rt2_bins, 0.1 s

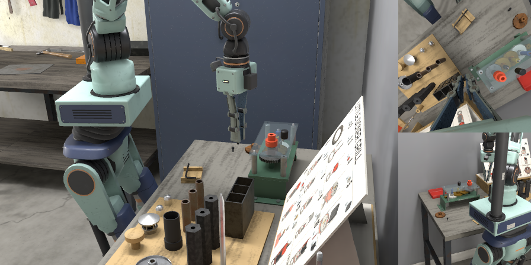R 415 -190 208, 0 -1 -100, 50 87 0, 8. Base. Camera 490 -1288 672, -15 91 -38, 99 14 -5

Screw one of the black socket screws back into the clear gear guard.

0 144 132 130 128 129 137 255 128 128 128
